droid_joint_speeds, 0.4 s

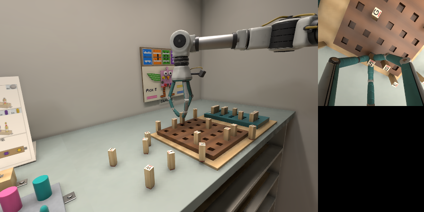R joints 101 31 -94 70 -85 91 125, 650 -121 71, 0 0 -100, -8 100 0, 14, tips 0 -12 199, 12 6 199, -13 7 199. Torso joints 285. Base. Camera 183 303 258, 81 -53 -23, -56 -83 -5

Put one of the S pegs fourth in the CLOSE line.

[0.15, 0.28, -0.02, -0.05, 0.06, 0.14, -0.33, 1.00, 0.000, 0.000, 0.000, 0.000, 0.000, 0.000, 0.000, 0.000, 0.000, 0.001, 0.000, 0.000, 0.000]
